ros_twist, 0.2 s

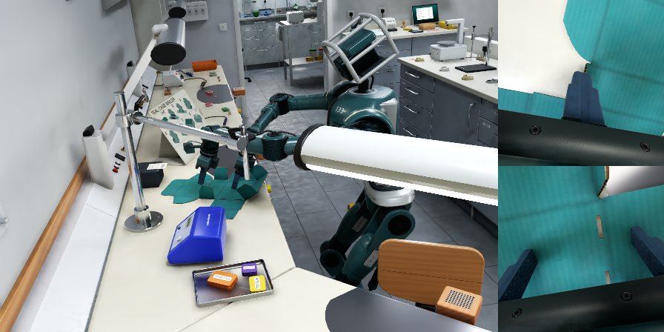R 533 -63 893, 36 -6 -93, -16 -99 0, 110. L 660 76 959, 34 -4 -94, -15 -99 -1, 0. Base. Camera 299 1735 1715, 9 -92 -39, -99 -6 -8

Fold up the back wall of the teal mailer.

right_twist: {linear: {x: 0.000, y: 0.000, z: 0.000}, angular: {x: 0.00, y: 0.00, z: 0.00}}
right_gripper: {position: 0.110}
left_twist: {linear: {x: 0.019, y: 0.000, z: -0.001}, angular: {x: 0.02, y: -0.04, z: -0.01}}
left_gripper: {position: 0.000}
cmd_vel: {linear: {x: 0.000, y: 0.000}, angular: {z: 0.00}}
